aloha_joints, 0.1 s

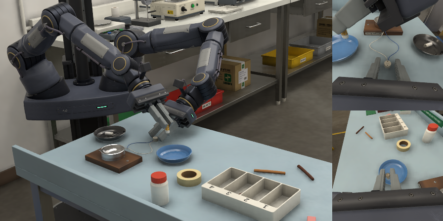R joints -37 73 -6 52 133 -15 41, 696 228 89, 71 41 -57, 50 -87 0, 11. L joints -125 -64 -123 83 -8 36 93, 608 212 18, 44 -77 -47, -87 -50 0, 34. Torso joints 509. Camera 2027 35 627, -93 14 -35, 16 98 -5
[-2.182, -1.119, -2.152, 1.455, -0.135, 0.635, 1.631, 0.31, -0.653, 1.270, -0.108, 0.915, 2.317, -0.260, 0.722, 0.10, 0.509]

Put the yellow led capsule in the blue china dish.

[-2.152, -1.059, -2.131, 1.474, -0.121, 0.672, 1.650, 0.31, -0.615, 1.374, -0.096, 0.765, 2.297, -0.234, 0.705, 0.00, 0.509]
